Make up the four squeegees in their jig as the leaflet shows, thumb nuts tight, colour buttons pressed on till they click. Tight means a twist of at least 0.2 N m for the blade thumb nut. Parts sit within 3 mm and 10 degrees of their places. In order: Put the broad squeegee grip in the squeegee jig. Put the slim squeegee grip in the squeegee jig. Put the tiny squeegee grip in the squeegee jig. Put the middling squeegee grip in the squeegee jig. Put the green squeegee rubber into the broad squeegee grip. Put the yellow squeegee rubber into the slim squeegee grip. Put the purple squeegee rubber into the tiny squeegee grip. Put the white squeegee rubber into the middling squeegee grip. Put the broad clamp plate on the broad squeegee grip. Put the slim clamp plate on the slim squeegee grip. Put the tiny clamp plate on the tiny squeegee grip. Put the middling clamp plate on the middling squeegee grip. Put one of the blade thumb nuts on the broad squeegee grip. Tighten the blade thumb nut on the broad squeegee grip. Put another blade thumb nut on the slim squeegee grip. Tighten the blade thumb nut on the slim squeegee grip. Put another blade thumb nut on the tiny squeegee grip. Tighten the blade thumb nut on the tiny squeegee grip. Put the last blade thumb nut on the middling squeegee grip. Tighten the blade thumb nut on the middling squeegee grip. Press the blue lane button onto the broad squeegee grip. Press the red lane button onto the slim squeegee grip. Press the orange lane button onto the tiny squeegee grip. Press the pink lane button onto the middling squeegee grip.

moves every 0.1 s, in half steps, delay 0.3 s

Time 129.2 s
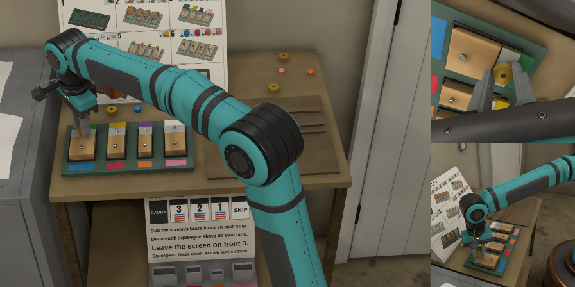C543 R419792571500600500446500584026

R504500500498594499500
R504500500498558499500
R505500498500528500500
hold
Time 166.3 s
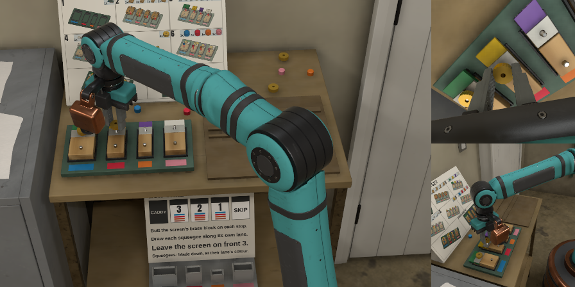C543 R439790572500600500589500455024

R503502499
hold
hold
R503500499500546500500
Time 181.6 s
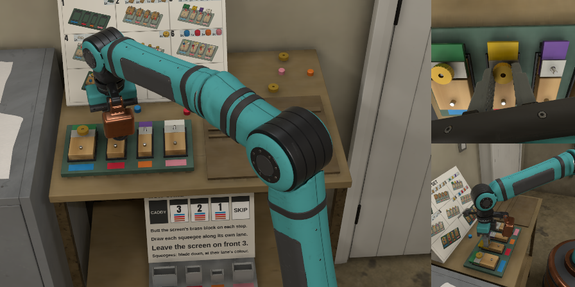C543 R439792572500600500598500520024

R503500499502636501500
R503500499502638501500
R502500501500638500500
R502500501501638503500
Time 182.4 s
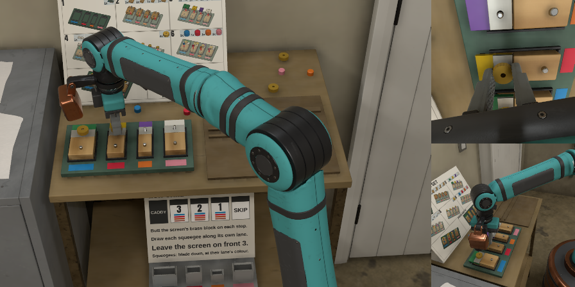C543 R439792572500600499513499401024

R503500499500636500500
R503500499500636500500
R503500499500638500500
R503500499501638498500
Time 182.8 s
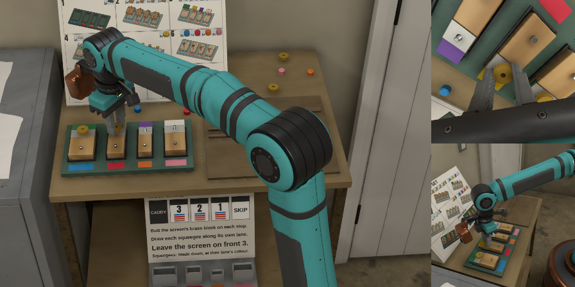C543 R439792572500600500436500423024

R503500499501638498500
R503500499500636500500
R503500499500636500500
R503500499500636500500
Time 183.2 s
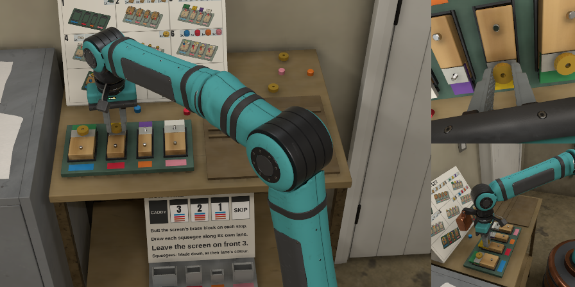C543 R439792572500600500400500496024

R503500499500636500500
R503500499500636500500
R503500499500638500500
R502500501498636499500
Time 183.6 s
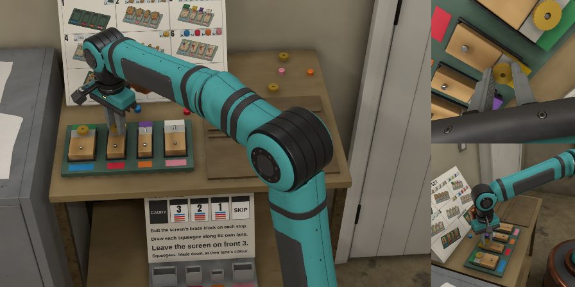C543 R439792572500600500430500571024

R502500501500624500500
R503500499500604500500
R503500499500570500500
hold
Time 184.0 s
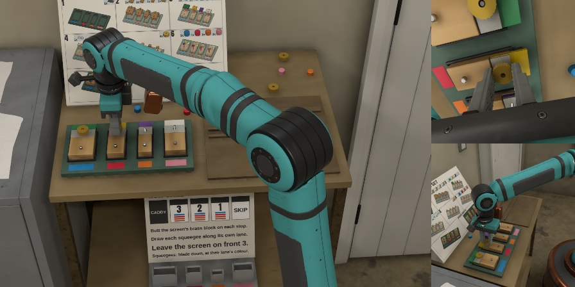C543 R439792572500600500505500600024

hold
hold
R503500499500500500514
R503500499500500500510
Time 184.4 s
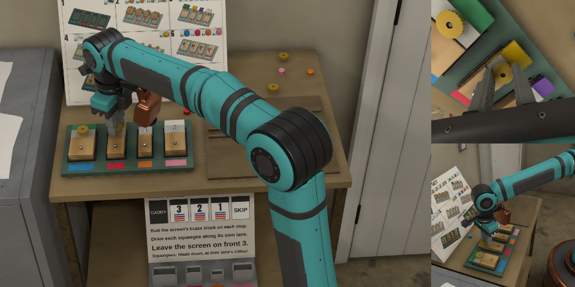C543 R439792572500600500544500590024

R503498499500498500500
R503496499500466500500
R503496499500420500500
R503496499500382500500
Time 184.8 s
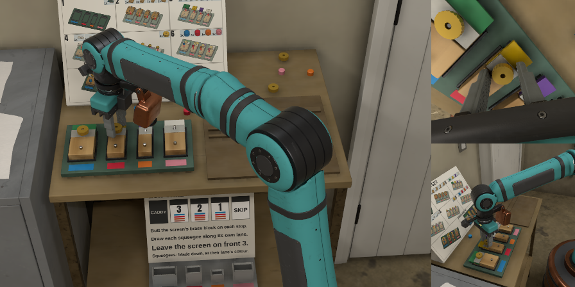C543 R439793572500600500544500590034

R503498499500366500500
R501496498500364500500
R501498498500364500500
R501496498500364500500
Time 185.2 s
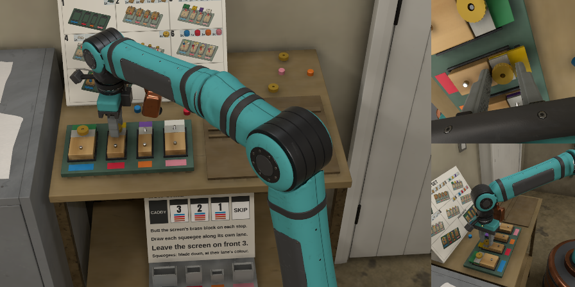C543 R439793572500600500508500600034

R503496499502364501500
R503496499501362503500
R503496499499362502500
R503498499500364500500
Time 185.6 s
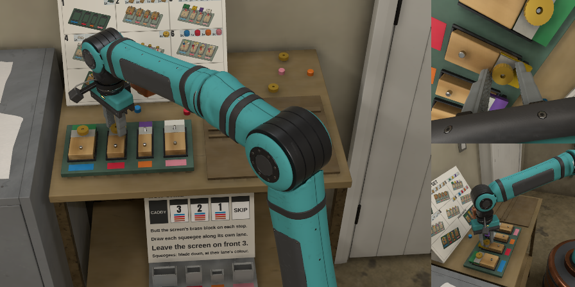C543 R439793572501600500425501566034

R502498501500364500500
R503496499502364501500
R503496499500362500500
R503496499500364500500
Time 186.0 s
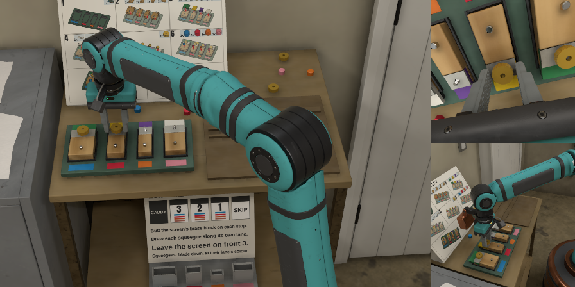C543 R439792572500600500400500499034

R503498499500364500500
R503498499499364502500
R503496499499364502500
R503496499500364500500
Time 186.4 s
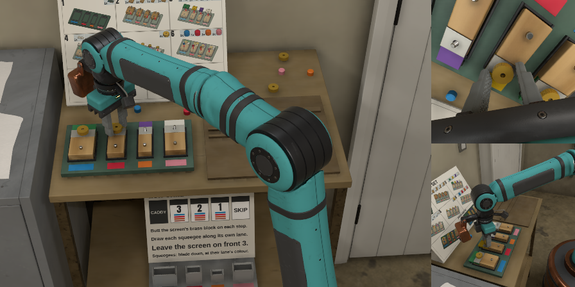C543 R439792572501600500442501419034

R502496501500364500500
R503498499500362500500
R503498499500362500500
R503498499500364500500
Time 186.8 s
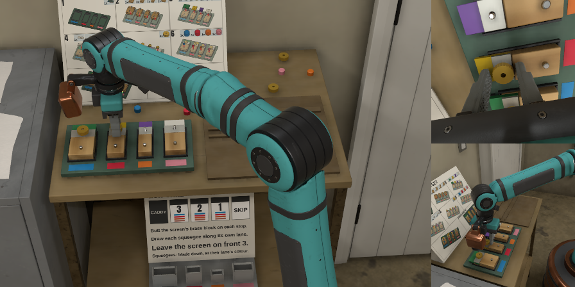C543 R439792572500600500511500401034

R503496499500364500500
R503496499498364499500
R503498499500374500500
R503498499500392500500
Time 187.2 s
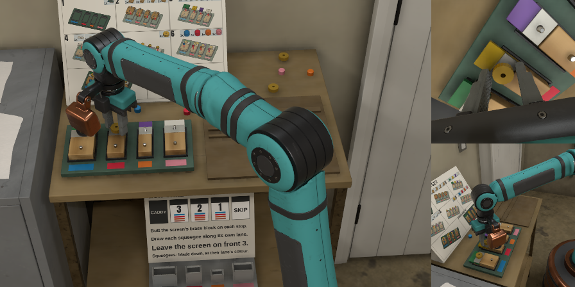C543 R439792572500600501587501450034

R503498499500424500500
R503496499501458498500
hold
hold
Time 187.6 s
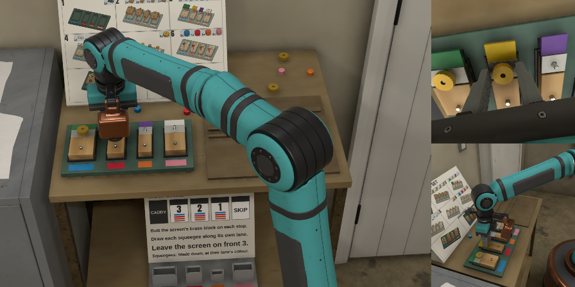C543 R439792572499600500598501521034

hold
R503498499500500500466
hold
hold
hold
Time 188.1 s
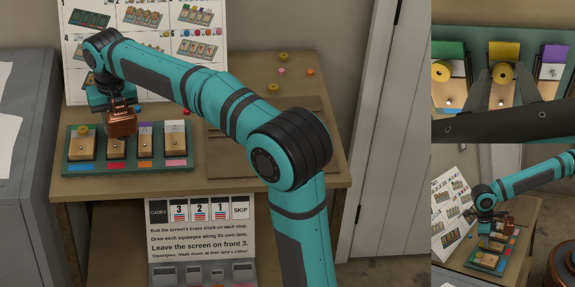C543 R439792572500600500595500533034

R503498499499508502500
R503498499499546502500
R503498499499592502500
R503498499500626500500
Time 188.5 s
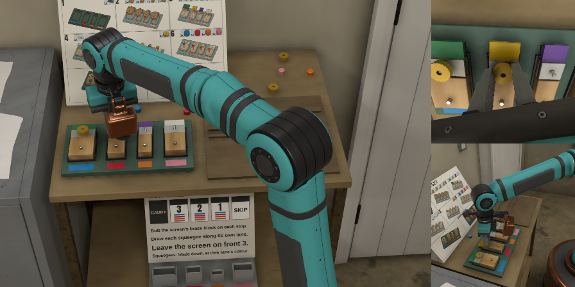C543 R439792572500600500594500533024

R501500498500636500500
R501500498500636500500
R503500499501636503500
R503500499501636503500
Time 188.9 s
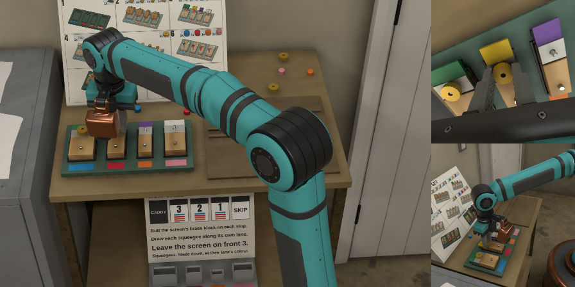C543 R439792572500600500598500479024

R503500499501636503500
R502500501502636501500
R502500501502636501500
R503500499502638501500
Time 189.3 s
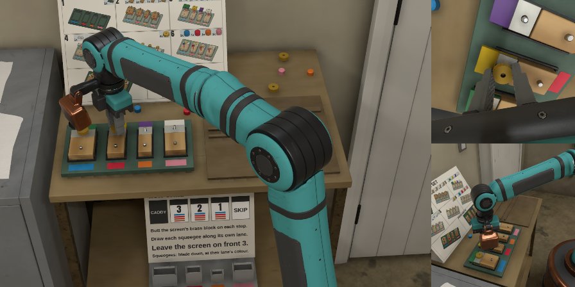C543 R439792572500600500551500414024

R503500499502638501500
R503500499502638501500
R503500499502636501500
R503500499503636499500
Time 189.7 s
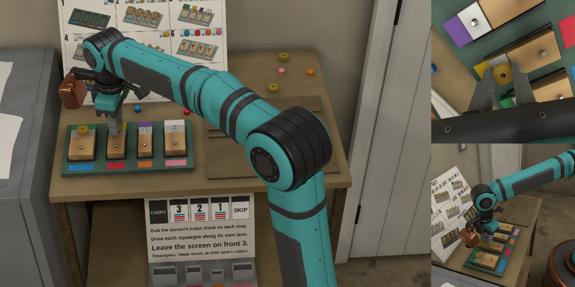C543 R439792572500600499470499405024

R503500499501636498500
R503500499500636500500
R503500499500638500500
R503500499500638500500
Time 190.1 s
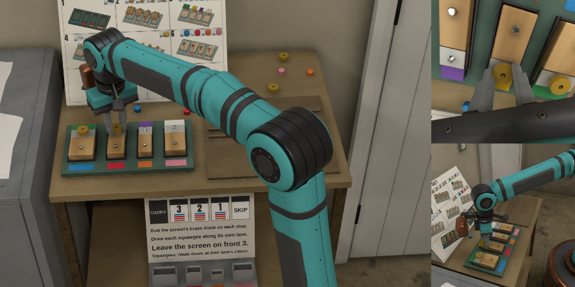C543 R439792572500600500409500458024

R503500499501638498500
R503500499500636500500
R503500499500636500500
R503500499500636500500
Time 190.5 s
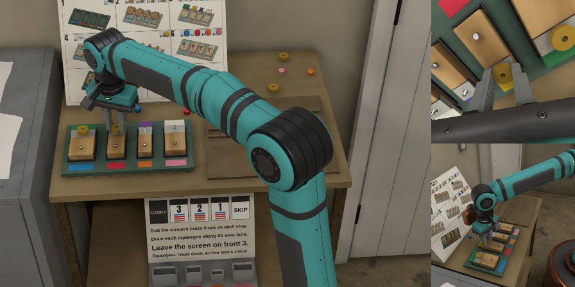C543 R439792572499600500408499539024

R503500499498636499500
R503500499498636499500
R503500499500622500500
R503500499500602500500
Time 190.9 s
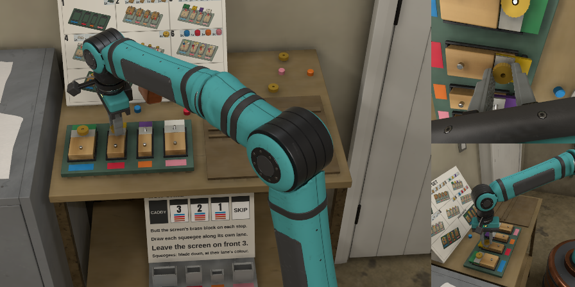C543 R439792572500600501467499594024

R503500499499564502500
R503500499499532502500
hold
hold
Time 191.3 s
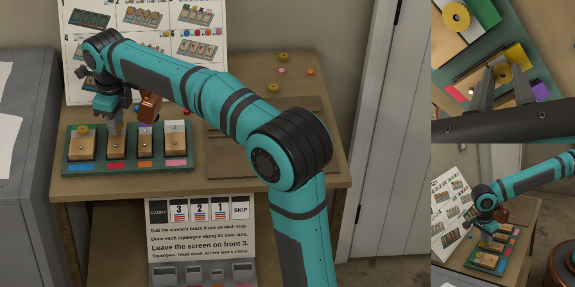C543 R439792572500600501536499593024

hold
R503500499500500500515
R503500499500500500510
hold
hold
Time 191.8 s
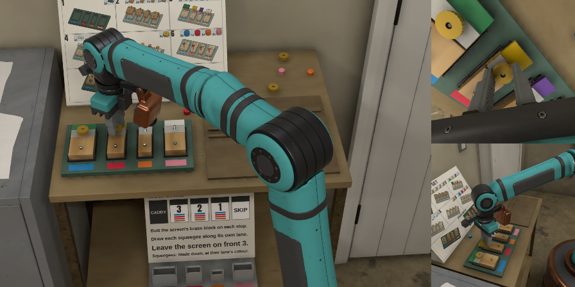C543 R439792572500600500544500590024

R503496499500482500500
R503496499500438500500
R502496501500396500500
R503496499500370500500
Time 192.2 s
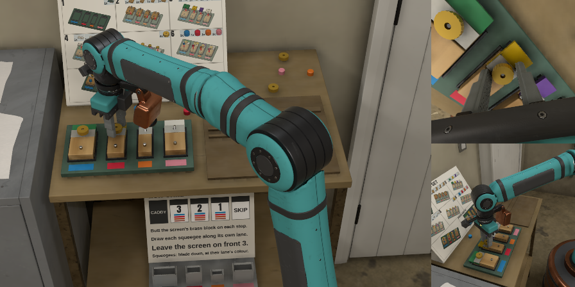C543 R439793572500600500544500590034

R501498498500364500500
R501498498500364500500
R503498499500364500500
R503496499502364501500
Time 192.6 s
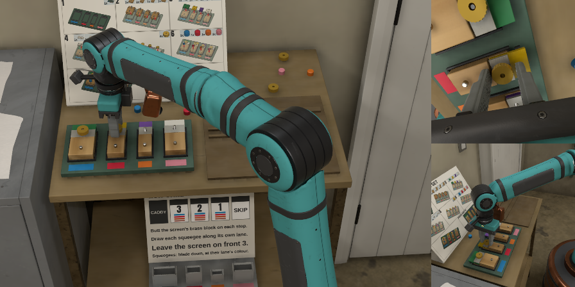C543 R439793572500600500506500600034

R503496499502362501500
R503496499502362501500
R503496499500364500500
R503496499500364500500
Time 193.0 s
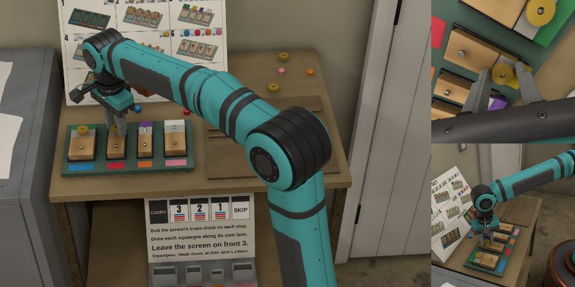C543 R439793572500600500423500564034

R503496499500364500500
R503498499500362500500
R503498499499364502500
R503498499499364502500
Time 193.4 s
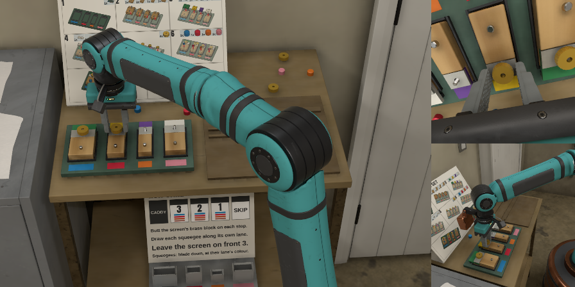C543 R439793572500600500401500486034

R503496499499364502500
R503496499500364500500
R503496499500364500500
R503498499500364500500
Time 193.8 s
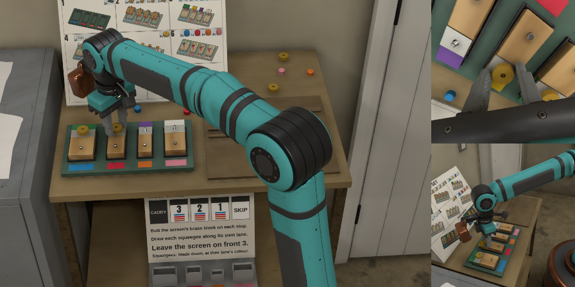C543 R439793572500600500435500424034

R503498499500362500500
R503496499500362500500
R502496501500362500500
R502496501500364500500
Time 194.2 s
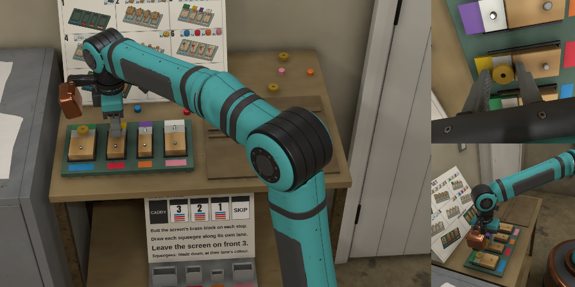C543 R439793572500600500523500403034

R503498499500364500500
R501498498500368500500
R503496499500384500500
R503496499500410500500
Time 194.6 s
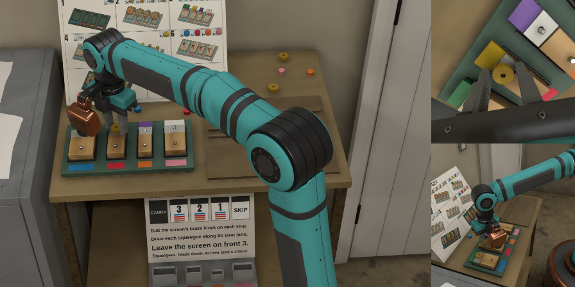C543 R439792572500600500588500452034

R503498499500446500500
hold
hold
hold
